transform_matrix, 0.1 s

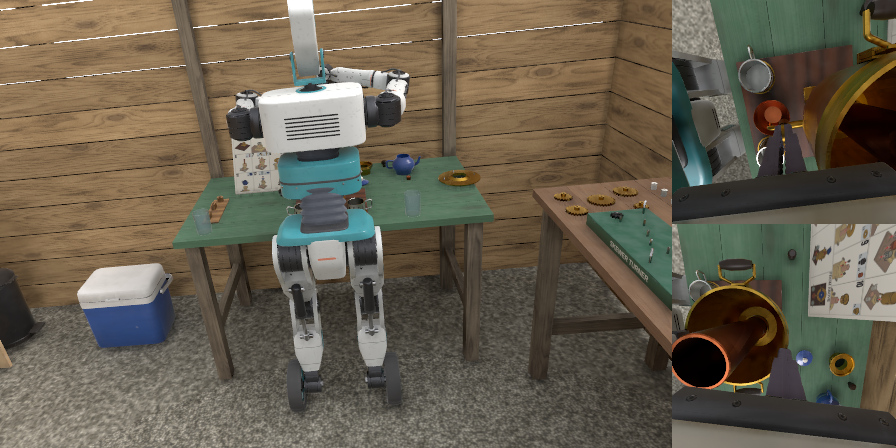R 463 -35 1004, 0 0 -100, 99 -16 0, 0. L 260 -10 897, 1 0 -100, 100 0 1, 5. Base. Camera -1606 -114 1619, 89 4 -45, 0 -100 -10
right matrix: 0.157 0.988 0.004 0.463 0.988 -0.157 0.000 -0.035 0.001 0.004 -1.000 1.004; gripper: 0.000
left matrix: -0.002 1.000 0.007 0.260 1.000 0.002 -0.004 -0.010 -0.004 0.007 -1.000 0.897; gripper: 0.005
base: 0.000 0.000 0.000

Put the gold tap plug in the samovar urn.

right matrix: 0.157 0.988 0.003 0.464 0.988 -0.157 0.002 -0.035 0.002 0.002 -1.000 0.999
left matrix: -0.002 1.000 -0.002 0.261 1.000 0.002 -0.004 -0.009 -0.004 -0.002 -1.000 0.894; gripper: 0.019
